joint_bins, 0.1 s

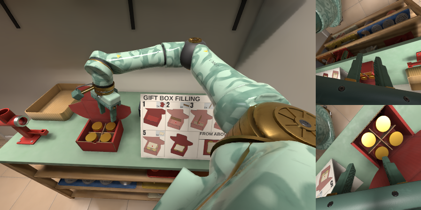R joints 102 44 -98 100 -114 90 -68, 514 -189 206, 9 13 -99, 99 11 11, 57. L joints 80 53 -64 91 132 -107 -20, 521 255 237, 2 -39 -92, 100 0 2, 24. Torso joints 338. Base. Head -48 42. Camera 122 -62 581, 50 -55 -67, -74 -67 0

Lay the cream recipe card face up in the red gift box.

133 141 132 134 132 132 127 131 128 128 128 128 128 128 128 56 128 128 128 128 128 128
